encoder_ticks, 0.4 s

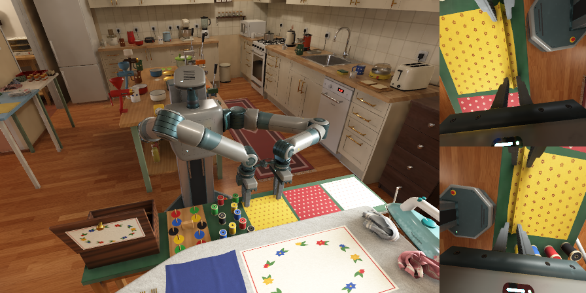R joints 121 -8 -120 97 -58 57 -2, 488 139 813, 0 0 -100, 100 -2 0, 21. L joints 87 59 -81 125 93 -96 -25, 489 300 813, 0 0 -100, -100 2 0, 21. Torso joints 526. Base. Camera 1230 -177 1633, -81 22 -54, 28 96 -3
3422,1957,685,3149,1386,2695,2025,21,3043,2720,1126,3467,3100,955,1759,21,526,0,0,2048

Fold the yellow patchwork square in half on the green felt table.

3421,1957,684,3149,1386,2695,2026,16,3040,2721,1125,3466,3099,958,1757,16,526,0,0,2048
